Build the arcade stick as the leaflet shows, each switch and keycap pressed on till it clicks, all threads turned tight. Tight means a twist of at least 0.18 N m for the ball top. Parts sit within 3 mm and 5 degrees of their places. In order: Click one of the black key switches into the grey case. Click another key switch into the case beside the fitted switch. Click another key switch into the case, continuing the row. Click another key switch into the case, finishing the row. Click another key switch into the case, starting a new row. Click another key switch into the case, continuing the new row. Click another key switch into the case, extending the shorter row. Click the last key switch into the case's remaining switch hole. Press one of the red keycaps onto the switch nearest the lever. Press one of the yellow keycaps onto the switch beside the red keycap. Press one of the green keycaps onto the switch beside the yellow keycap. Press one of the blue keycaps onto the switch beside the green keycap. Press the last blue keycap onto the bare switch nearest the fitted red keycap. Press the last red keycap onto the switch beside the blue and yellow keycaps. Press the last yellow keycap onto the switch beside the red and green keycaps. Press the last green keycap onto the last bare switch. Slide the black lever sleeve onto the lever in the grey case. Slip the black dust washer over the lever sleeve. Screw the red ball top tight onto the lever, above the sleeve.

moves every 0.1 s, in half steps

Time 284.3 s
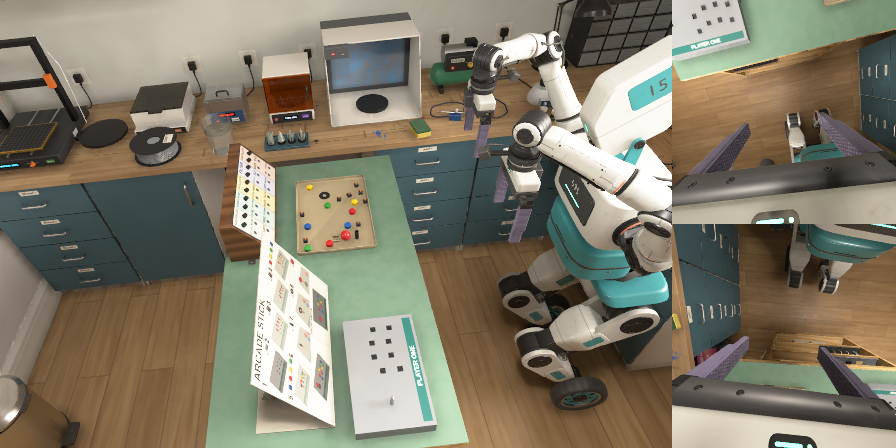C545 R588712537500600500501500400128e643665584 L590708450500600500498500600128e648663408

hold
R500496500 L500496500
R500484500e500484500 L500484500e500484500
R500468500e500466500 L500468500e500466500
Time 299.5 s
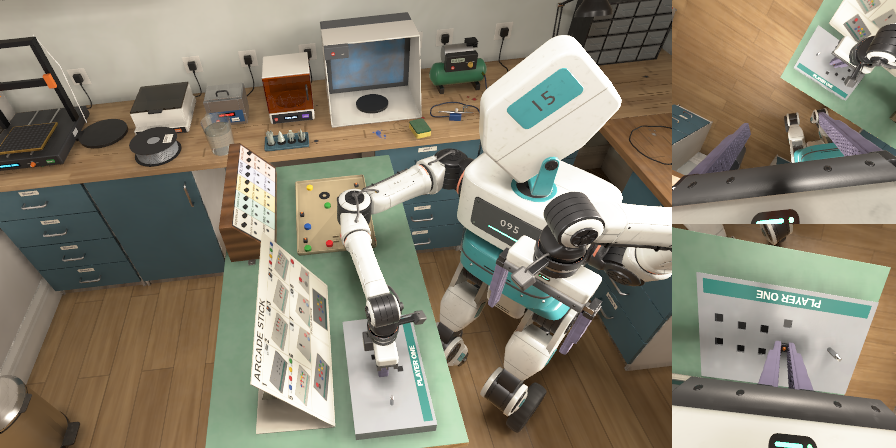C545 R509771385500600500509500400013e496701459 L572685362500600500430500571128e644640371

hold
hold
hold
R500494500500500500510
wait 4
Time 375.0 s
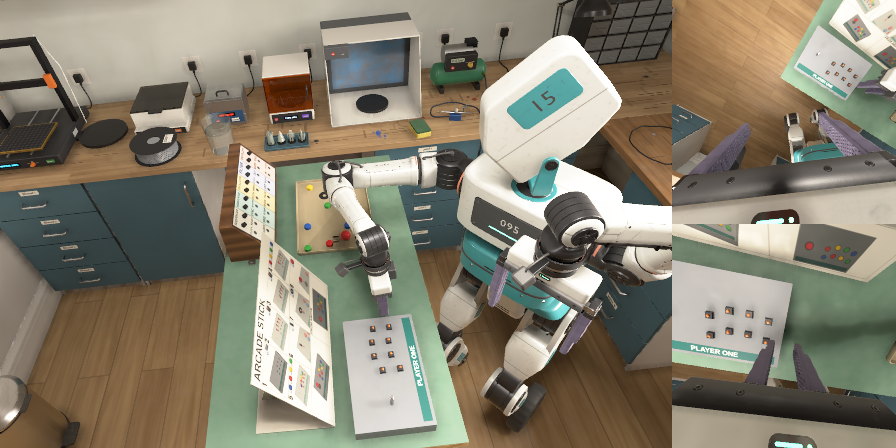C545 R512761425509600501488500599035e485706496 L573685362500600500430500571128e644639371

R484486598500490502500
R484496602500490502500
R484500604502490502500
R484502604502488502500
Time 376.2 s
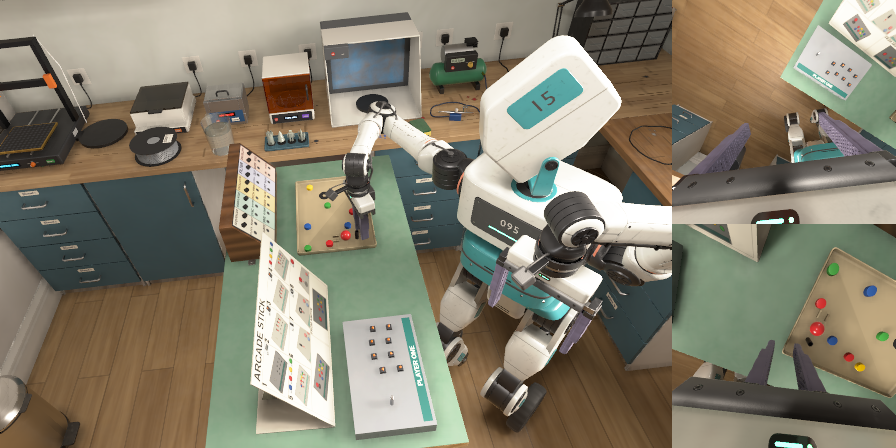C545 R501759495503600501464501593035e520703563 L573684362500600500430500571128e644640371

R484502602500488502500e598506553
R484502602500488502500
R484500602502490504500
R482504600502490504500
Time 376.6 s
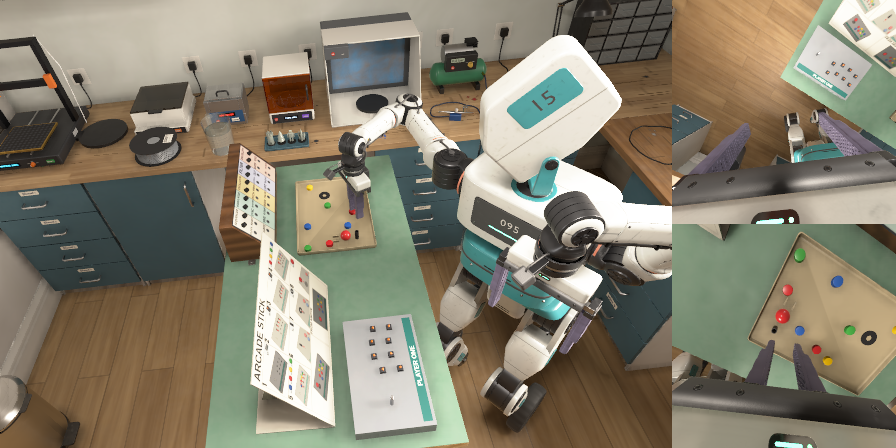C545 R497759518501600500457500590035e542703573 L573684362500600500430500571128e644639371

R484512598500490502500e574506517
R485528592500490502500e561510510
R486544580500490502500e549508507
R491548551e531504505
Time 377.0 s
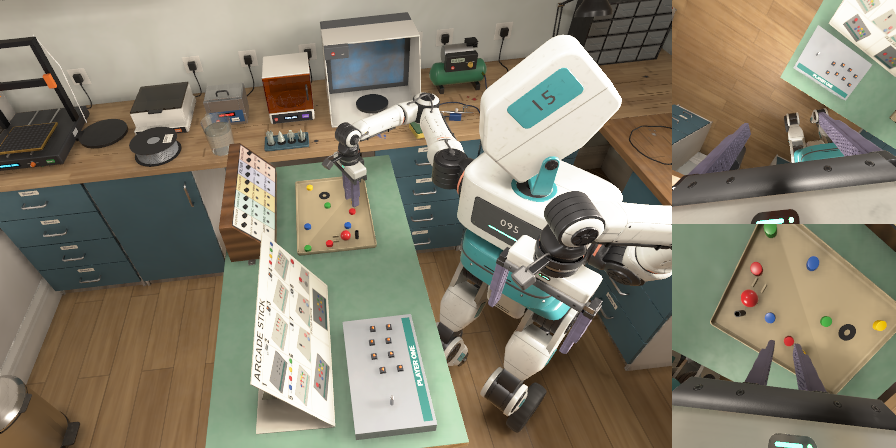C545 R494767536501600499451501587035e556705576 L573685362500600500430500571128e644639371

R496542522502498502500e514502503
R499526508e508506499
Re500500500
hold
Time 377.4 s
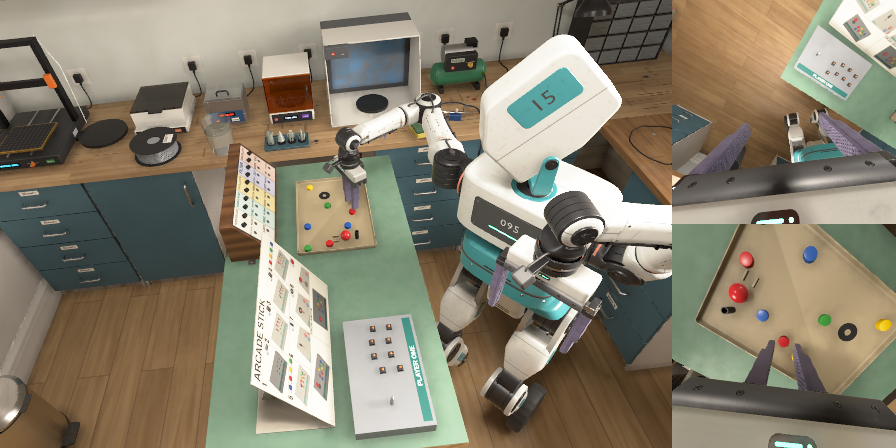C545 R494772538500600500450500587035e558706576 L573685362500600500430500571128e644639371

hold
R500518498500490500500
R500536498500482500500
R500542500500488500500
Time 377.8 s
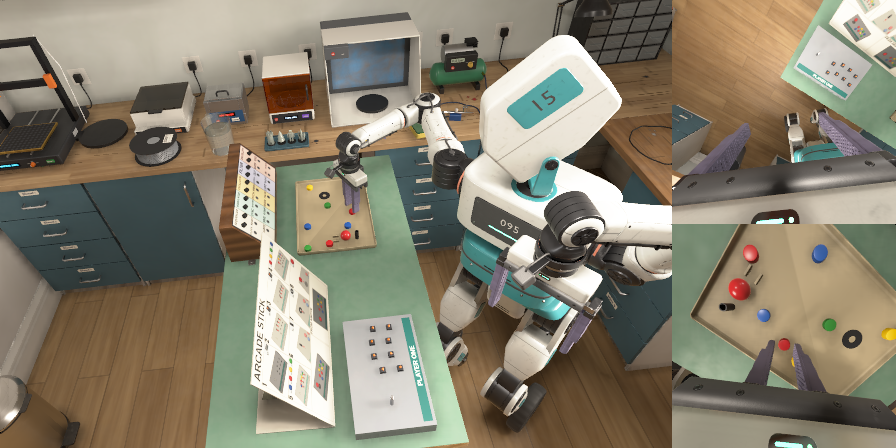C545 R493777538500600500443500582035e558705576 L573684362500600500430500571128e644639371

R500536500e502508500
R500520500e500508500
R500506500e500502500
Re500500500
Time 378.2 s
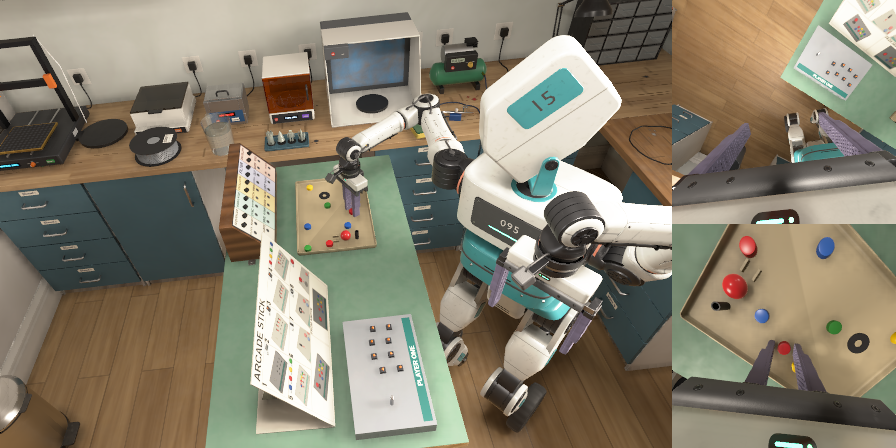C545 R494780538500600500443500582035e558706576 L573685362500600500430500571128e644639371

R500500500500500500465
R500500500
hold
hold
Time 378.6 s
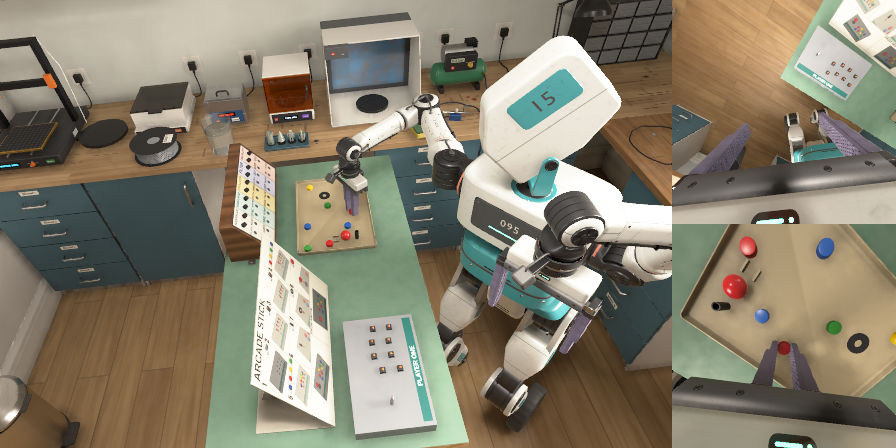C545 R493780538500600500443500582023e558706576 L573684362500600500430500571128e644640372

R500496500
R500476498
R501454492500498500500
R503436470500494500500e488496501
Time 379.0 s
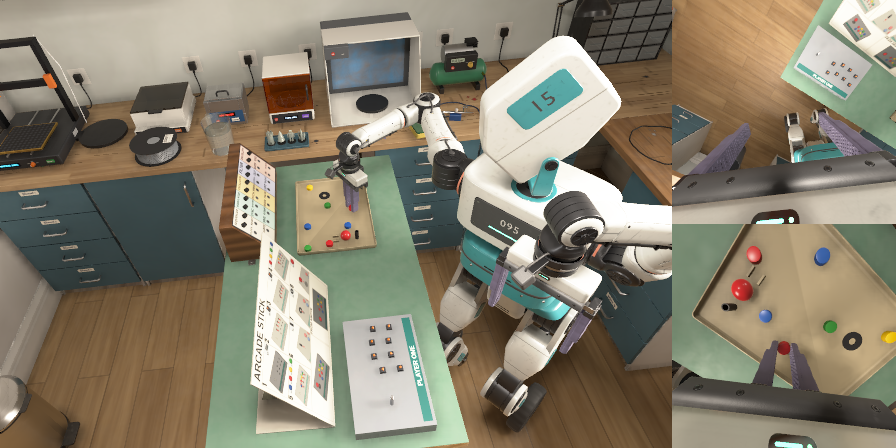C545 R494773536500600500442500581022e558705576 L573684362500600500430500571128e644640372

R506430443500488500500e468500499
R508448419500484500500e445500493
R510470402500480498500e427498489
R512486394500480498500e414496482
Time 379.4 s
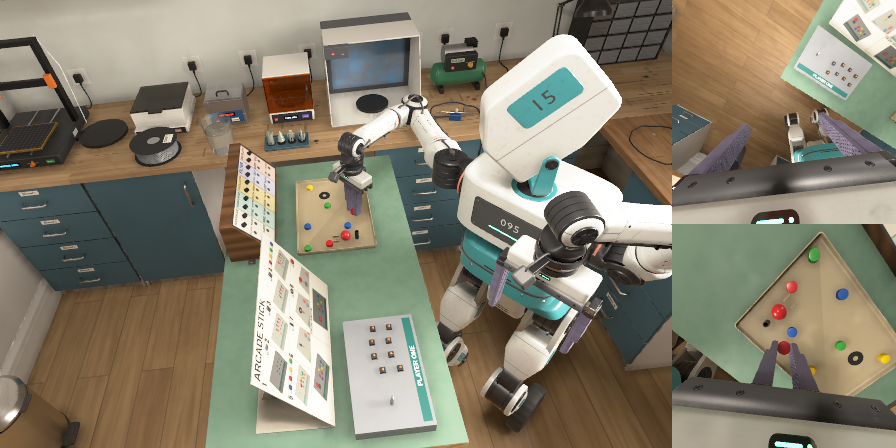C545 R496763518500600501432499573022e547705575 L573684362500600500430500571128e644639371

R512496394498480498500e407500473
R512500394498478500500
R509500393498478500500
R511500392498480500500
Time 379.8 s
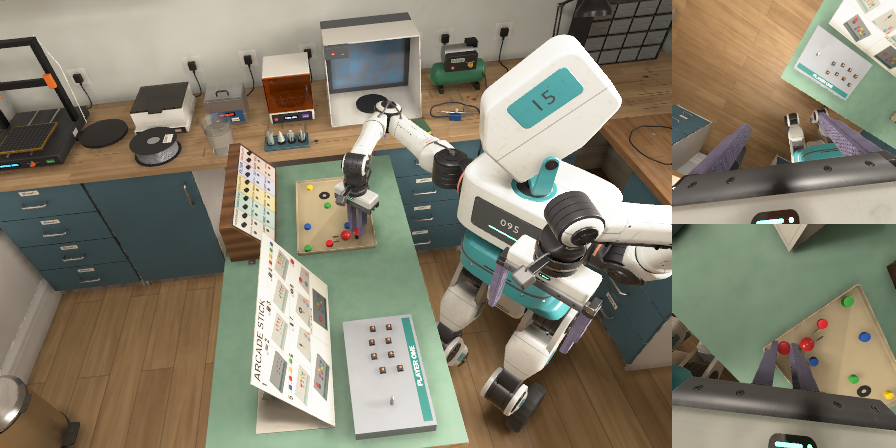C545 R498763494500600501421499561022e525704566 L573684362500600500430500571128e644639371

R512500394498480500500
R512500394498478500500
R509500393498478498500
R509500393498480498500
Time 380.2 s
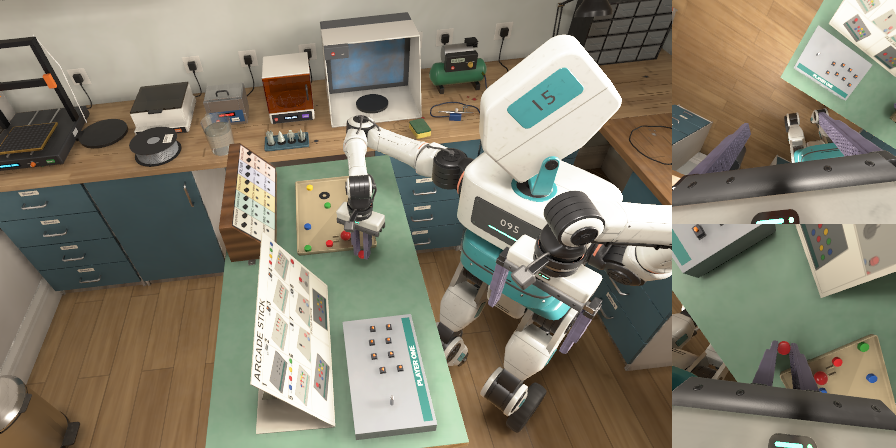C545 R500763471501600501412500548022e503704548 L573684362500600500430500571128e644639371

R512500394498480500500
R512500394498480502500
R512500394498480500500e453498388
R510500395498478500500e463494389
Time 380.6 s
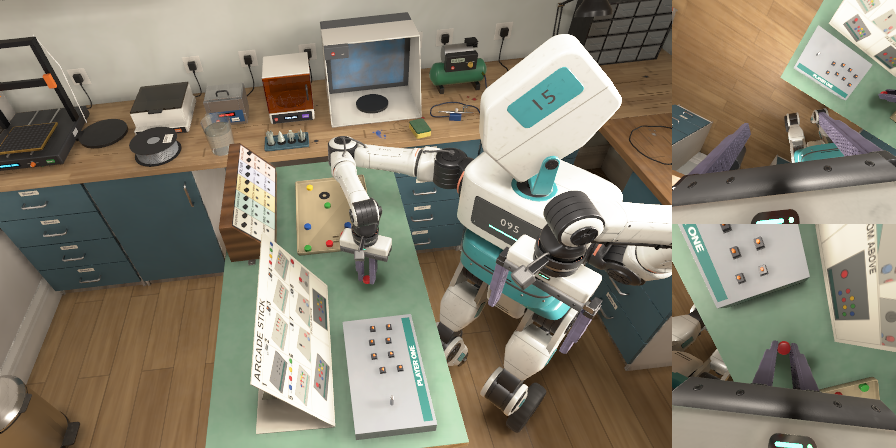C545 R503763447500600501406500534022e489705523 L573684362500600500430500571128e644639371

R510500395498478500500e473498392
R512500394498480500500e483500391
R512500394498480500500e492500394
R510500395498478502500e502498397
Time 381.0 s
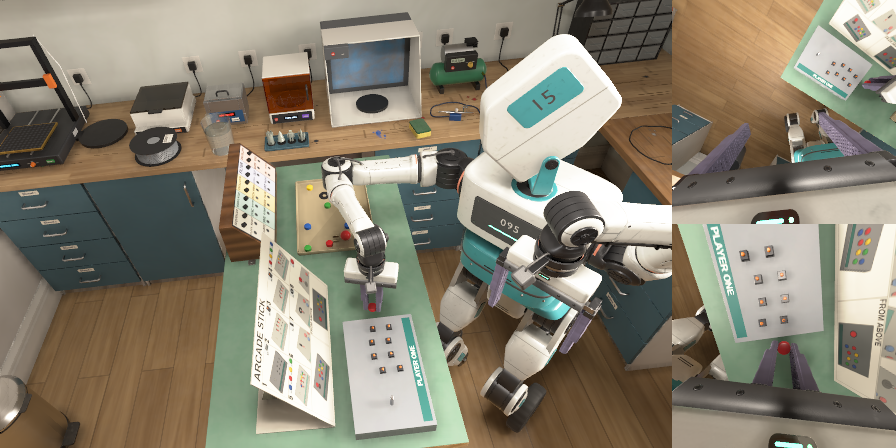C545 R506763424501600501402500518022e485705498 L573684362500600500430500571128e644639371

R510498395498478502500e508498401
R510498395498480500500e516496402
R510500395498480500500
R510500395498478500500
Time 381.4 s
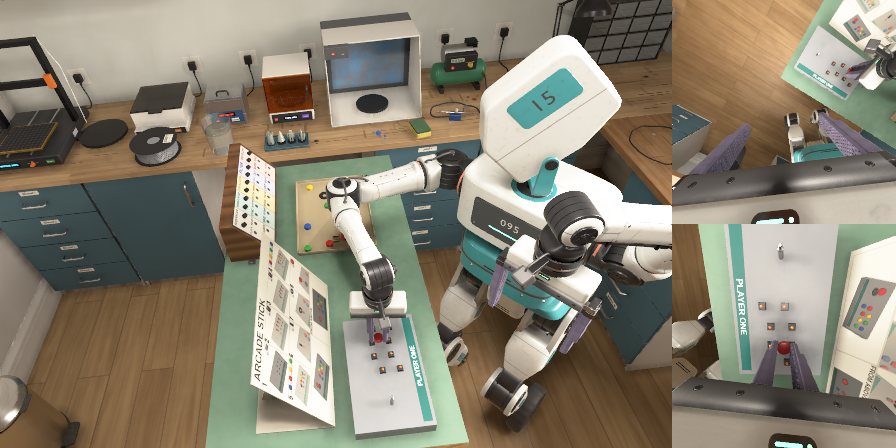C545 R508763403501600501400501504022e489704475 L573684362500600500430500571128e644639371

R508502399498480502500
R504508423496484502500
R501512450496490500500
R500510476
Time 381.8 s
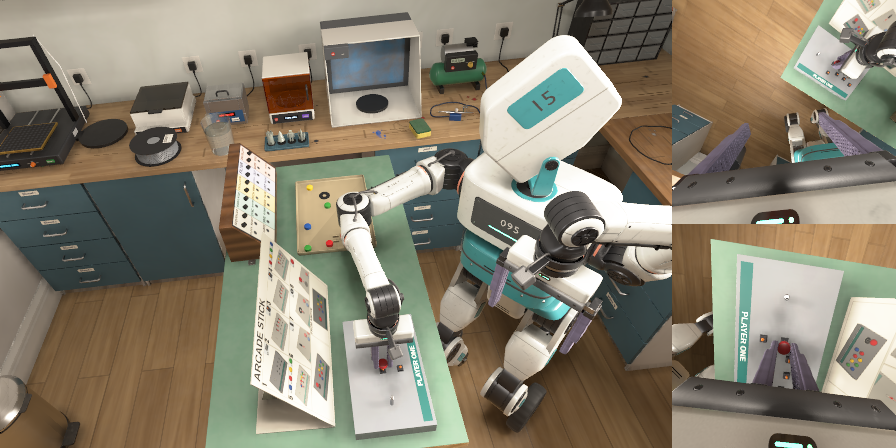C545 R510765385500600500400501492022e496704460 L573684362500600500430500571128e644639371

hold
hold
R498500500
hold
